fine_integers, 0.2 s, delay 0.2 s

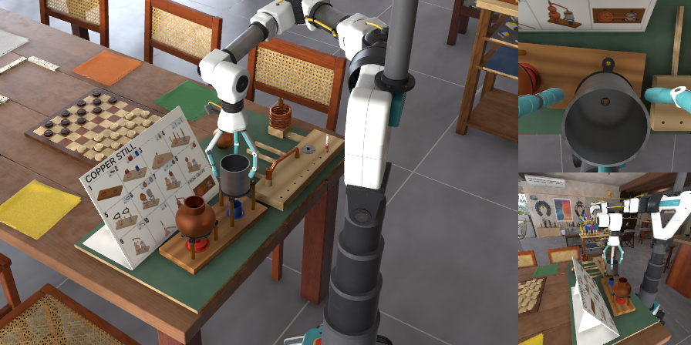R 396 -145 211, -1 0 -100, -74 -68 1, 98, tips 0 -55 199, 48 28 200, -48 28 200. Base. Camera -121 1396 1496, 22 -75 -63, -96 -28 0
39618,-14525,21089,28720,-12597,-106,9790,0,-5536,19917,4775,2794,19984,-4776,2801,19992,0,0,0

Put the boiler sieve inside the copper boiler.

39597,-14745,24477,28720,-12598,-106,9871,0,-5567,19917,4809,2832,19983,-4814,2853,19992,1,7,-1
